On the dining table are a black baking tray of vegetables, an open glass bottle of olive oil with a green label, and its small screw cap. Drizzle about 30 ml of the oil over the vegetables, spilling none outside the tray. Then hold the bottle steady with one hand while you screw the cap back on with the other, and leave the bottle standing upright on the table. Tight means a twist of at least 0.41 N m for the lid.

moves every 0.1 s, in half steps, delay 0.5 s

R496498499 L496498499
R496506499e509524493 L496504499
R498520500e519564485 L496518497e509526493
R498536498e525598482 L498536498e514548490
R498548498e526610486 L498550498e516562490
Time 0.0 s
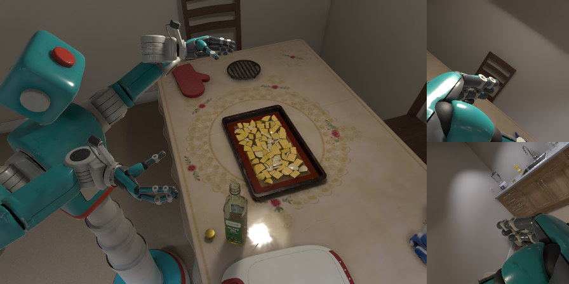C546 R473598329595488529530510405063t510492581i514569582m503570583r492570580l481569568e400598300 L501589410585510449450490414063t510508581i514431582m503430583r492430580l481431568e454616450

R496552497e526606490 L498552500e513562492
R494546501e523596493 L496546501e514558490
R494534501e520580499 L494532501e520552487
Re518558501 L494516501e523538483
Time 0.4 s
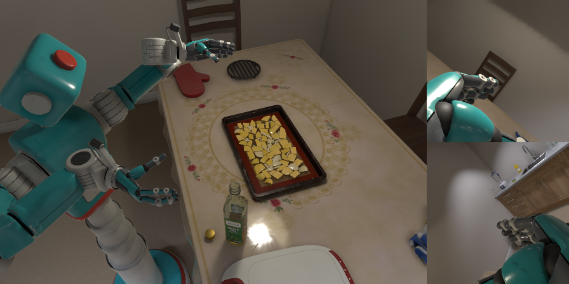C546 R474604329595488529530511405063t510492581i514569582m503570583r492570580l481569568e403609297 L501594409585510449450490414063t510508581i514431582m503430583r492430580l481431568e455621450

Le516520486
hold
hold
hold
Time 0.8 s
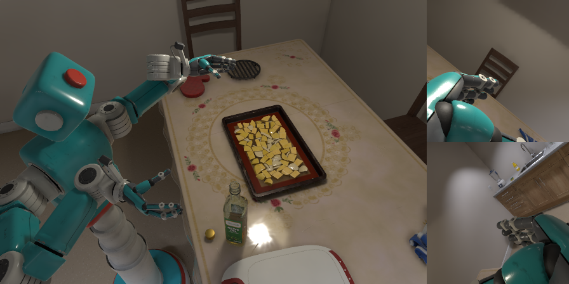C546 R473613329595488529530511405063t510492581i514569582m503570583r492570580l481569568e408629296 L501603409585510449450490414063t510508581i514431582m503430583r492430580l481431568e458633448

hold
R496500499 Li500499500
Lt500504499i500495498m500498499r500499500
R496500499 Lt500510495i500489494m500492496r500495498l500498498
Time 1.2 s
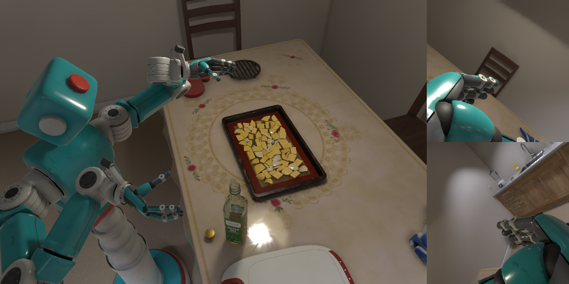C546 R473613329595488529530510405063t510492581i514569582m503570583r492570580l481569568e409632296 L501603410585510449450490414063t510508581i514431582m503430583r492430580l481431568e460636446

Lt499514492i500484490m500486492r500489493l499494495
Lt499513490i500485489m500486490r500487492l499489491
Li500491492m500490492r500488491l498488489
Li500496495r500492494l499492492
Lt501501498i500498497
Li500498497l500497497
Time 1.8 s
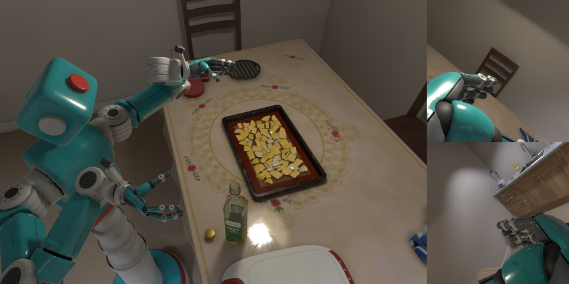C546 R473613329595488529530510405063t510492581i514569582m503570583r492570580l481569568e409632296 L501603410585510449450490414063t510517577i514421578m503422579r492425578l482430567e460636446

Li500498497
Li500498497l499498497
Li500498497
Li500498497
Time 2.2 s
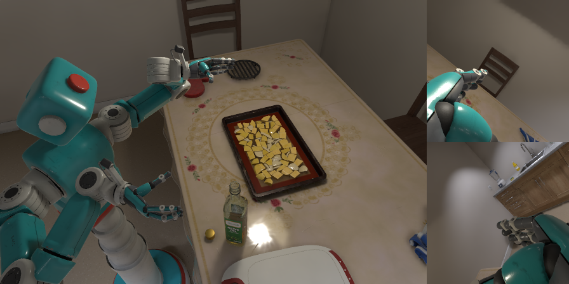C546 R473613329595488529530510405063t510492581i514569582m503570583r492570580l481569568e409632296 L501603410585510449450490414063t509524570i514414573m503413571r492413569l480420558e460636446

Li500498497
Li501499497
hold
L496504497500502500500
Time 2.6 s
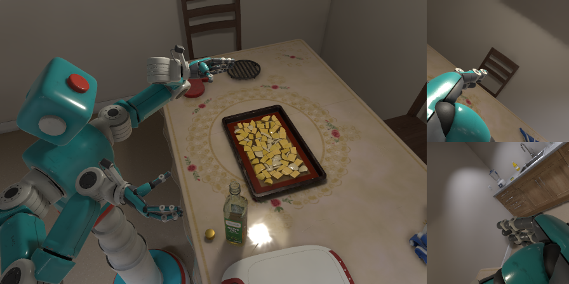C546 R473613329595488529530510405063t510492581i514569582m503570583r492570580l481569568e409632296 L501603410585510449450490414063t510524569i513414573m503413571r492412569l480417554e460636446

L499512496502508500500i500499499
L502524490504516499500
L505538483506524499500
L508552477506530499500
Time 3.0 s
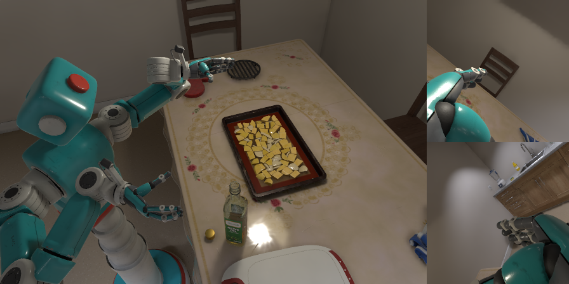C546 R473613329595488529530510405063t510492581i514569582m503570583r492570580l481569568e409632296 L501603409585510449450490414063t510524569i514413570m503412571r492412569l479417554e460636446

L508560475508534501500
L508564475508538501500
L510564473508538501500
L510564473508538501500
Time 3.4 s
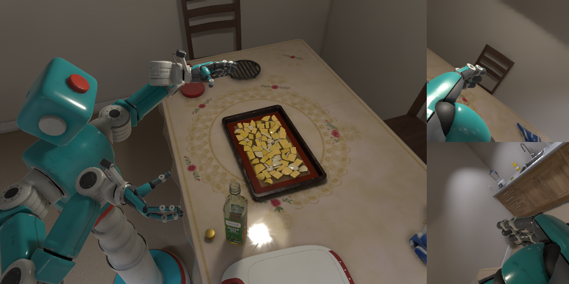C546 R473613329595488529530510405063t510492581i514569582m503570583r492570580l481569568e409632296 L502610406578511439439493421063t510524569i514412570m503412571r492412569l479417554e452634453

L512566474508538499500
L510566473508538499500
L511566469508538499500
L511568469508536501500i500501500l500500501
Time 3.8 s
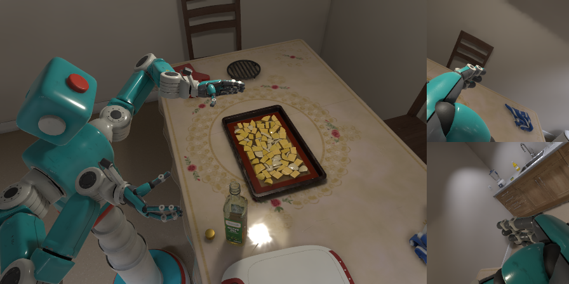C546 R473613329595488529530510405063t510492581i514569582m503570583r492570580l481569568e409632296 L504621401563515423423496436063t510524569i514412570m503412571r492412569l479417554e440629459

L511570469508536501500
L511570469508536499500t500500501i500501501m500500501r500501500
L513572468508538499500
L513574466508538501500t500498502m500501500r500501501l501501501
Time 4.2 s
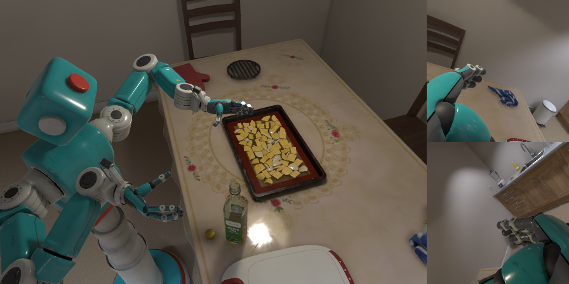C546 R473613329595488529530510405063t510492581i514569582m503570583r492570580l481569568e409632296 L507637395537520409407499462063t510524569i514412570m503412571r492412569l479417554e441631459

L511576465508536501500t500500501m500501501
L511578465508536499500t500498502i500501501m500502501r500501501
L511580465508536499500t500494503i500504502m500502501
L507584465508536499500t500499500i500502501m500501500r500502501l500501501
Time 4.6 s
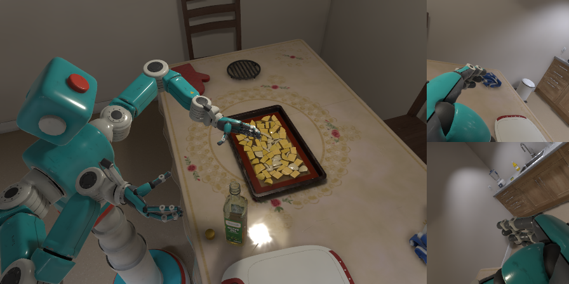C546 R473613329595488529530510405063t510492581i514569582m503570583r492570580l481569568e409632296 L510652388512525404401501488063t510524570i514414571m503412572r492413569l479417554e448636456

L503588466508534499500t500493504i500505503m500503501
L492590474506528501500t500501500i500499500m500499500r500502502l501502502
L476588484504516501500t500493505i500504503m500503502
L471574494502506500500t500503498i500500501m500502502r500502502l501501502e503532480
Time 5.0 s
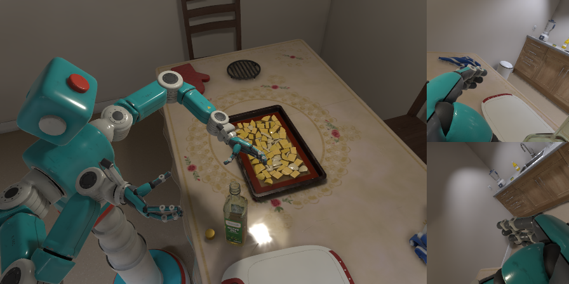C546 R473613329595488529530510405063t510492581i514569582m503570583r492570580l481569568e409632296 L513669381486530406401501514063t510520573i514416572m503415572r492414570l480418555e457644449

L474552498t500498501i500503502m500502501
L482528499t500488505i500508504m500504502
L490510500t500502499i500499499m500500501
Lm500499500
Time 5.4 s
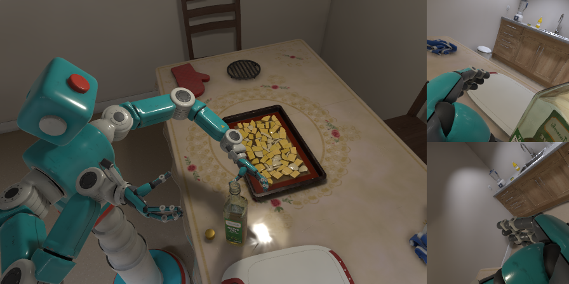C546 R473613329595488529530511405063t510492581i514569582m503570583r492570580l481569568e409632296 L511685376471533410405500530063t510518575i514418574m503415573r492416572l480420557e463654440

L496498499
hold
hold
hold
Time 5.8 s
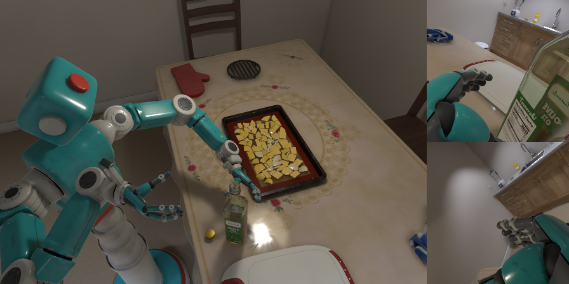C546 R473613329595488529530510405063t510492581i514569582m503570583r492570580l481569568e409632296 L508693376471534410405500531063t510514577i514421576m503419575r492417573l481420558e462657439

hold
L494496499
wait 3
L493506493t500498501i500501500m500501500r500501501l500501501
L489514482t500492504i500504502m500503501r500505503l501504504
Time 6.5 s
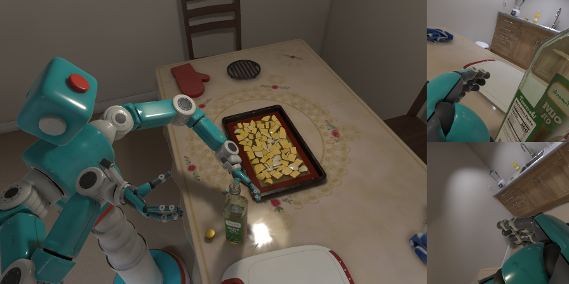C546 R473613329595488529530510405063t510492581i514569582m503570583r492570580l481569568e409632296 L508693376471534410405500531063t510520574i514418574m503417575r492417573l481420558e462656439

L483524463t500496503i500504503m500504503
L477528450r500505503l500504503
L477520450i500503502m500504503
L481508455t500499500i500503502m500504502r500502501l500502501
L485502465t500498501m500503502
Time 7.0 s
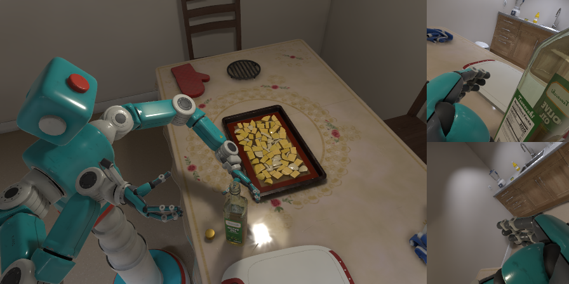C546 R473613329595488529530510405063t510492581i514569582m503570583r492570580l481569568e409632296 L507694375471534410405500531063t510518575i514419575m503419575r492419574l481422560e462658438

L488498474t500492503i500504502m500502501
L492498487t501478505i500512503m500506501r500505503l500503503
Lt502467503i500518504m500509501l500504503
Lt501477502i499512503m500506501
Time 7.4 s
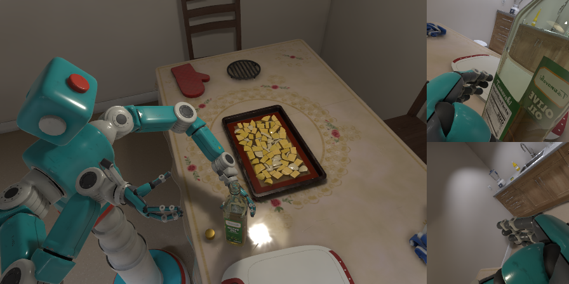C546 R473613329595488529530511405063t510492581i514569582m503570583r492570580l481569568e409632296 L503699366471534410405500531063t510515577i514423577m503423578r492423577l481426563e463663434

Lt500484500i499512503m500504501r500503501l500503502
Lt501470496i499521503m500508502
Lt502467494i499523502m500509501
Lt502464493i499526502m500514501r500504500l500503502
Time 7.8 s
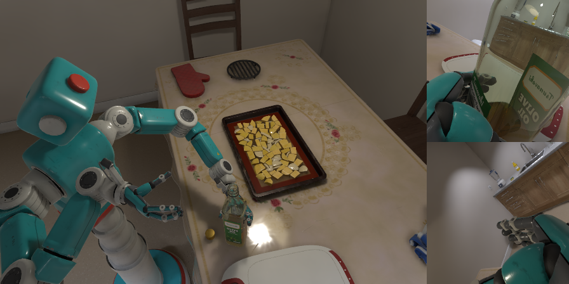C546 R473613329595488529530510405063t510492581i514569582m503570583r492570580l481569568e409632296 L502699361471534410405500531063t510502582i514430580m503428580r492426578l481428565e463664433

Lt502458491i499530503m500515501r500508500l500506503
Lt502457491r500511501
Lr500507501l500501500
Li499533502l500497498
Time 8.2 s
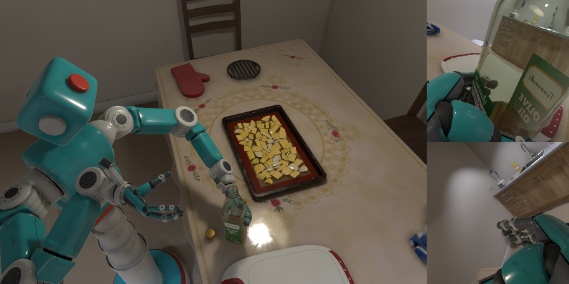C546 R473613329595488529530510405063t510492581i514569582m503570583r492570580l481569568e409632296 L502699361471534410405500531057t510499582i514431581m503432581r492430580l481431567e463664433

L494492499
L496482499
L498462502
L499440506500496500500
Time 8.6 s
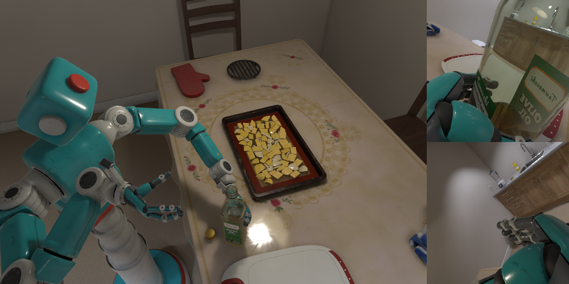C546 R473613329595488529530510405063t510492581i514569582m503570583r492570580l481569568e409632296 L502699361471534410405500531059t510500583i514429581m503433582r492433580l481434569e463664433

L502438512497488506500t508455490m502513500l500499500
L508454526496478512500
L513474534494470515500
L515486537494466515500t507456490i499534502m501513500l500502501
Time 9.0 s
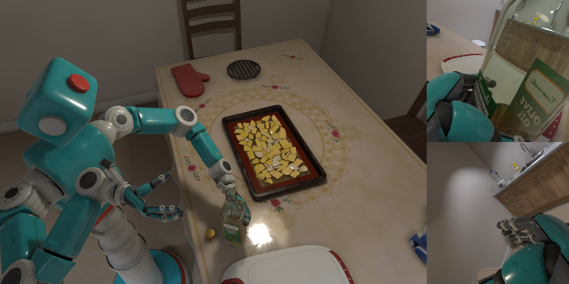C546 R474613329595488529530510405063t510492581i514569582m503570583r492570580l481569568e409632296 L502697361471534410405499531059t507500583i514429581m501433582r491432580l481431567e463662434

L515490537494466515500
L515488537493466517500
L515488537493466517500t507455490i499531502r501508501
L515488537494466515500
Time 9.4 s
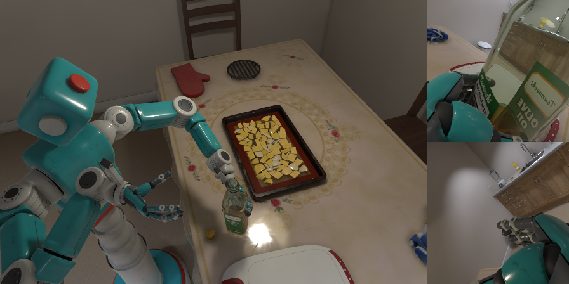C546 R473613329595488529530510405063t510492581i514569582m503570583r492570580l481569568e409632296 L504687365479531407402494520060t508500583i514428581m502433583r491432580l481430567e461657440

L515488537494466515500
L515486537494464515500
L515486537493464517500
L515488537492466515500
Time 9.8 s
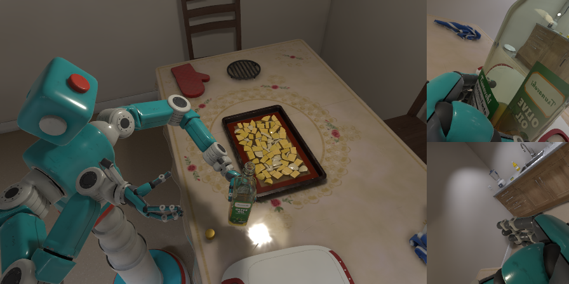C546 R473613329595488529530510405063t510492581i514569582m503570583r492570580l481569568e409632296 L509685373499525403402483496059t508500583i514430581m502433583r491432580l481432568e455661444

L515490537490466515500t508455490i499530502l500499500
L515492537490466515500
L515494535490466515500
L515494535488468514500m501512499r501508502l500502501
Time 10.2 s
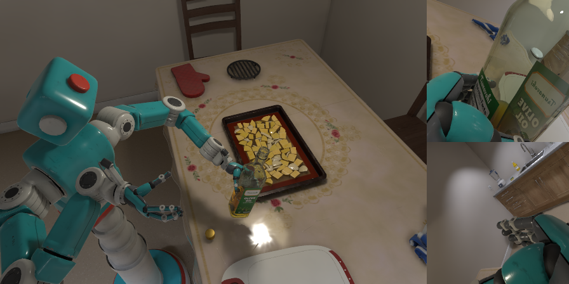C546 R473613329595488529530510405063t510492581i514569582m503570583r492570580l481569568e409632296 L514683381523522405410469471059t508500583i514430581m502433583r491433580l481432568e451663446

L515498535486468514500e493528483
L515500535484468514500e491538476
L515502533484468514500r501506501e492540471
L515504533482468511500e495536467
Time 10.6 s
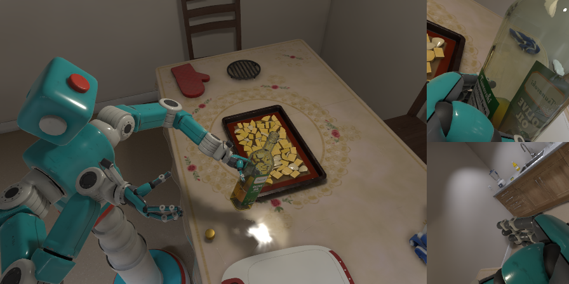C546 R473613329595488529530510405063t510492581i514569582m503570583r492570580l481569568e409632296 L518682389543519412423457453059t509500583i513430581m502433583r491433580l481431567e449666446

L515506533480468511500l500499500e497532467
L515508533480468509500e499528467
L515508533478470509500e502528462
L515510533478470509500r501507501l500501501e500528458
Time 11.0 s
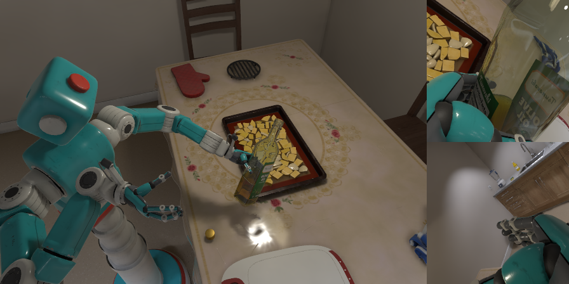C546 R473613329595488529530510405063t510492581i514569582m503570583r492570580l481569568e409632296 L522682396558516420438445444059t510500583i513430581m502433582r491433581l481433568e446673443

L516512531477470507500l500502501e503526454
L516514531477470505500e506524450
L514516528475472504500e506520448
L514518528475472504500t505456491l500499500e510516449
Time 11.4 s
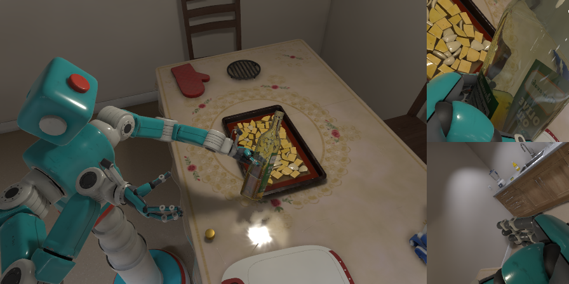C546 R473613329595488529530510405063t510492581i514569582m503570583r492570580l481569568e409632296 L527685404576510435458431440059t510500583i513430581m502433582r491433581l481432568e445679436

L514518528473472504500e514510449
L514518528473470504500e517504452
L514516528473470502500i499530503l501503501e521498453
L516516529475472502500e525494455
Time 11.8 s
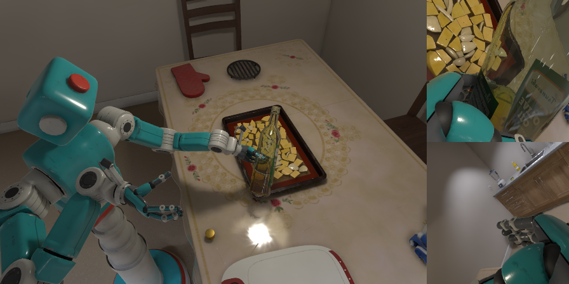C546 R473613329595488529530510405063t510492581i514569582m503570583r492570580l481569568e409632296 L532688411587504451474420446059t510500583i513430581m502433582r491433581l481433569e445684427

L516516529475472504500t506456490i499533502l500503501e529488458
L516516529473472504500i500536502l499503502e532484462
L514516528473472504500e533478467
L514516526475472502500t503456490i500531503r501508501e534474473
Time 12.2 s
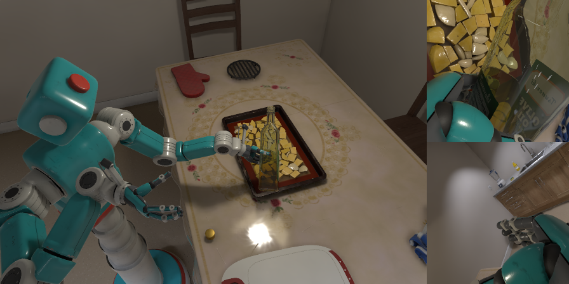C546 R473613329595488529530510405063t510492581i514569582m503570583r492570580l481569568e409632296 L536692418595499470486410458059t509500583i513429581m502433582r491432581l481433569e447686417

L513512524477474503500e536472479
L509510520481480503500e530474486
L506506515486484502500i500533503l500502501e525478494
L504502511490488500500e521480497
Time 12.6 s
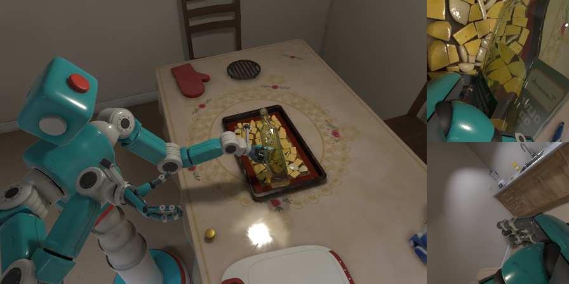C546 R473613329595488529530510405063t510492581i514569582m503570583r492570580l481569568e409632296 L540696424599498487495404471059t511500583i513429581m502433582r492433581l481435569e453683410

L503500509492490501500t502457490i500535502m501512499e519482497
L501502508492492501500t502454489i499533502m500516500r500506501l501503501e516482498
L501502508494492501500e516482500
L501500506494494501500e516482500
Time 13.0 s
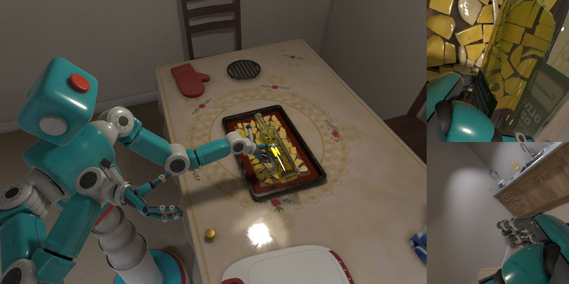C546 R473613329595488529530510405063t510492581i514569582m503570583r492570580l481569568e409632296 L543700429600500504501401485059t511499583i513428581m502433582r492433581l481434569e458679407

L499498504496496499500l500498499
L496496501498498500500
hold
hold
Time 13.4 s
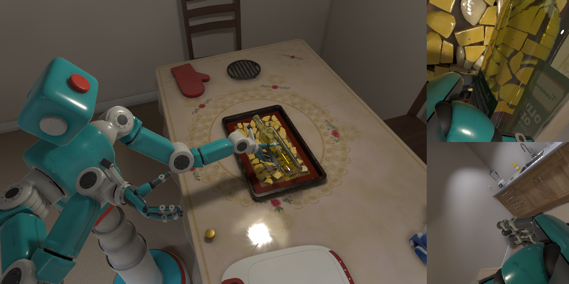C546 R473613329595488529530510405063t510492581i514569582m503570583r492570580l481569568e409632296 L544701431599501511502400492058t511500583i513430581m502433582r492433581l481434569e461676406

hold
hold
hold
L494494501
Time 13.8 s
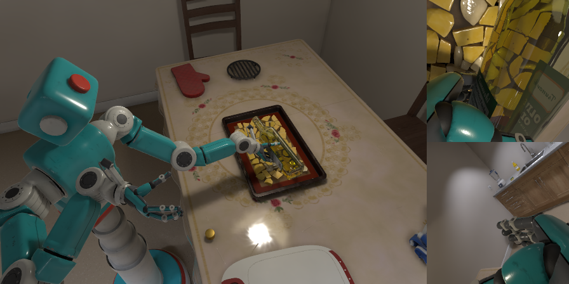C546 R473613329595488529530510405063t510492581i514569582m503570583r492570580l481569568e409632296 L545702432599502514503400494058t510499583i513430581m502433583r491432581l481432568e462675406

hold
hold
hold
L496494499
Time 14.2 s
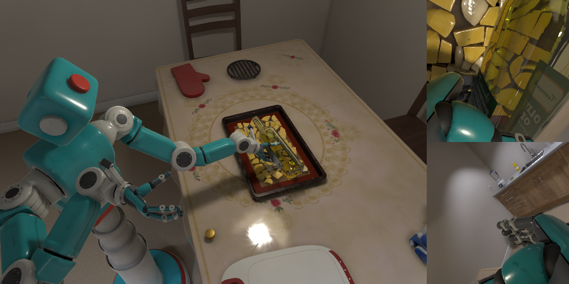C546 R473613329595488529530510405063t510492581i514569582m503570583r492570580l481569568e409632296 L545702432599502514503400494058t510499583i513430581m502433583r491432581l481432568e462675406

hold
hold
hold
hold
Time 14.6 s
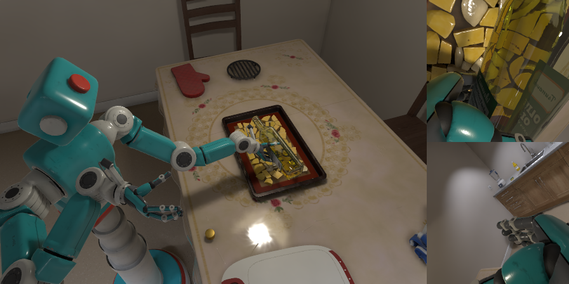C546 R473613329595488529530510405063t510492581i514569582m503570583r492570580l481569568e409632296 L545702432599502514503400494058t510499583i513430581m502433583r491432581l481432568e462675406

hold
hold
hold
L494492499496500497500
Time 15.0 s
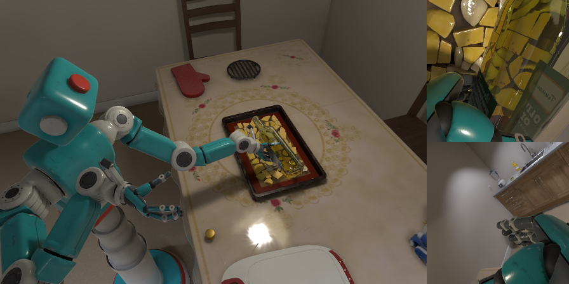C546 R473613329595488529530510405063t510492581i514569582m503570583r492570580l481569568e409632296 L545702432599502514503400494058t510499583i513430581m502433583r491432581l481432568e462675406

L494488499494500497500
L496486499494500497500
L496488499496500497500
L496490499
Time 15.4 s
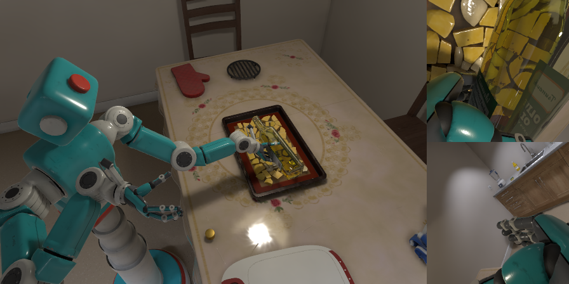C546 R473613329595488529530510405063t510492581i514569582m503570583r492570580l481569568e409632296 L545702432599502514503400494058t510499583i513430581m502433583r491432581l481432568e462675406

hold
hold
hold
hold
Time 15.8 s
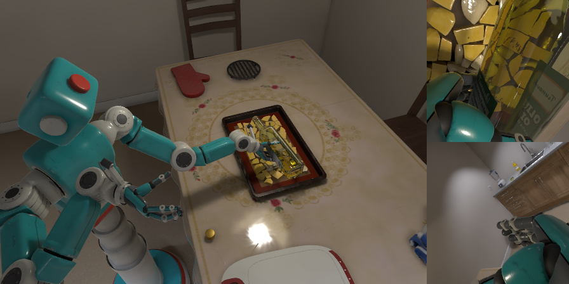C546 R473613329595488529530510405063t510492581i514569582m503570583r492570580l481569568e409632296 L545700432599501514501400497058t510499583i513430581m502433583r491432581l482432568e462675406

hold
hold
hold
hold
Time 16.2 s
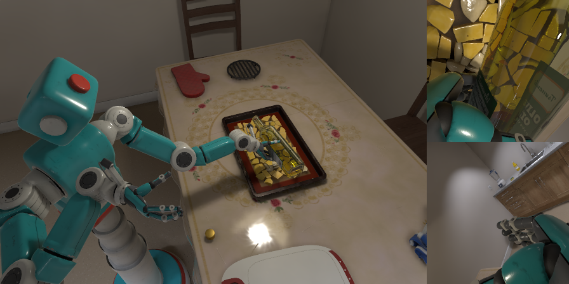C546 R473613329595488529530510405063t510492581i514569582m503570583r492570580l481569568e409632296 L545700432599501514501400498058t510499583i513430581m502433583r491432581l482432568e462675406

hold
hold
hold
hold
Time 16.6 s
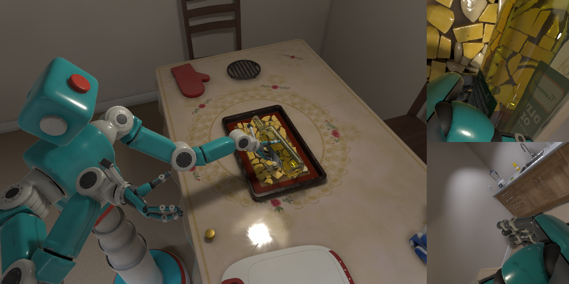C546 R473613329595488529530510405063t510492581i514569582m503570583r492570580l481569568e409632296 L545700432599501514501400498058t510499583i513430581m502433583r491432581l482432568e462675406

hold
L494494499498498500500
hold
L496492499498500498500
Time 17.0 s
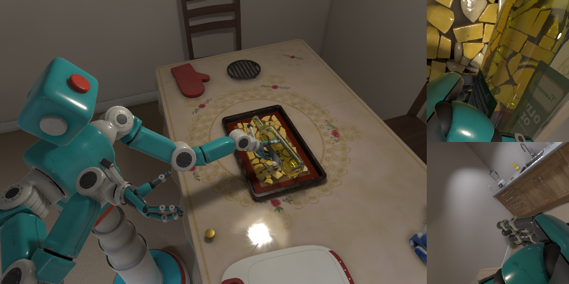C546 R473613329595488529530510405063t510492581i514569582m503570583r492570580l481569568e409632296 L545700432599501514501400498058t510499583i513430581m502433583r491432581l481432568e462675406

L496492499
L494492499498500500500
L494492499496500499500
L496492497
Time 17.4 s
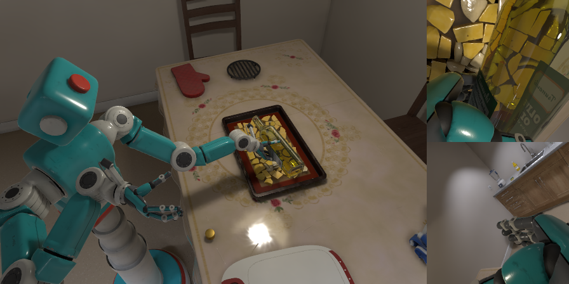C546 R473613329595488529530510405063t510492581i514569582m503570583r492570580l481569568e409632296 L545700432599501514501400499058t510499583i513430581m502433583r491432581l481432568e462675406

L496492499
hold
hold
hold
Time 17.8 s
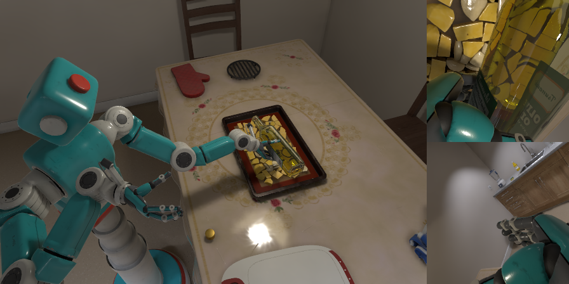C546 R473613329595488529530510405063t510492581i514569582m503570583r492570580l481569568e409632296 L545699432599500514500400500058t510499583i513430581m502433583r491432581l481432568e462675406

hold
hold
hold
hold
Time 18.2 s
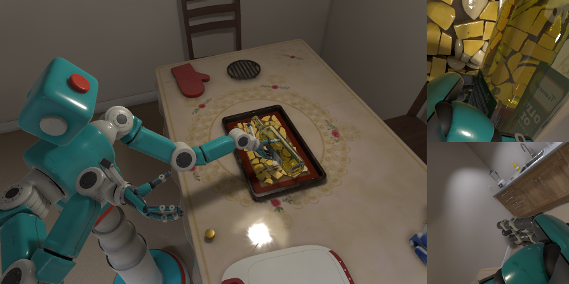C546 R473613329595488529530510405063t510492581i514569582m503570583r492570580l481569568e409632296 L545699432599500514500400501058t510499583i513430581m502433583r491432581l482432568e462675406

hold
hold
hold
hold
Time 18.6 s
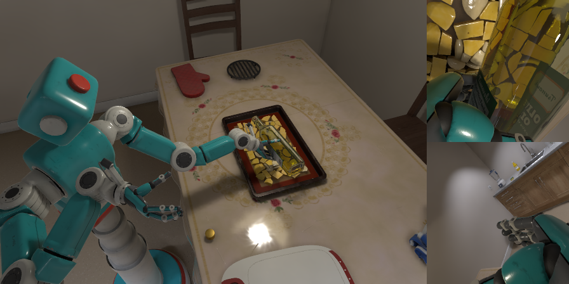C546 R473613329595488529530510405063t510492581i514569582m503570583r492570580l481569568e409632296 L545699432599500514500400501058t510499583i513430581m502433583r491432581l481432568e462675406

L496494499498500498500
L496492499
hold
hold
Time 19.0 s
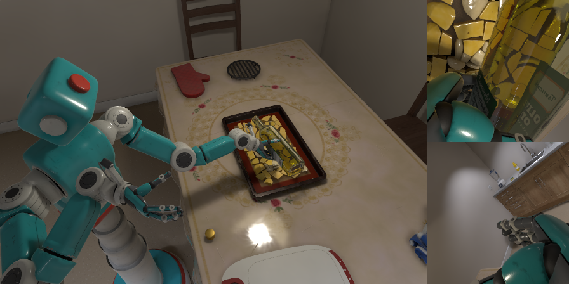C546 R473613329595488529530510405063t510492581i514569582m503570583r492570580l481569568e409632296 L545699432599500514500400501058t510499583i513430581m502433583r491432581l482432568e462675406

hold
hold
hold
hold
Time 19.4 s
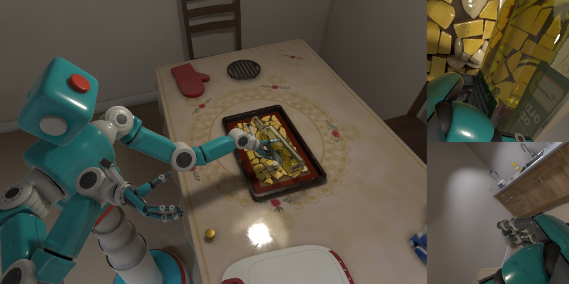C546 R473613329595488529530510405063t510492581i514569582m503570583r492570580l481569568e409632296 L545698432599499514499400501058t510499583i513430581m502433583r491432581l481432568e462675406

hold
hold
hold
hold
